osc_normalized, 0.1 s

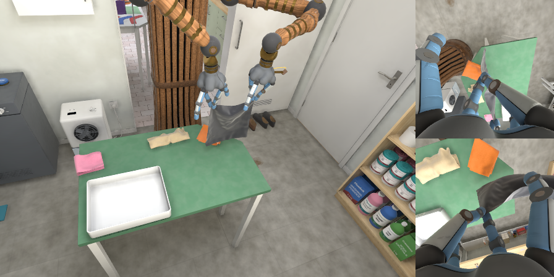R 570 -7 1181, 6 13 -99, 86 49 11, 0, tips 0 -10 182, 115 0 177, -1 6 182, -116 0 177. L 568 234 1184, 1 0 -100, 82 58 1, 0, tips 0 -1 179, 116 0 177, -5 -12 184, -115 0 177. Base. Camera 1398 -401 1860, -64 30 -70, 34 94 9

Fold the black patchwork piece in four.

[0.000, 0.004, 0.000, 0.000, 0.000, 0.000, 1.00, 0.000, 0.000, 0.000, 0.000, 0.000, 0.000, 0.000, 0.000, 0.000, 0.000, 0.000, 0.000, 0.000, 0.004, -0.001, 0.000, 0.000, 0.000, 1.00, 0.000, 0.000, 0.000, 0.000, 0.000, 0.000, 0.000, 0.000, 0.000, 0.000, 0.000, 0.000, 0.000, 0.000, 0.000]
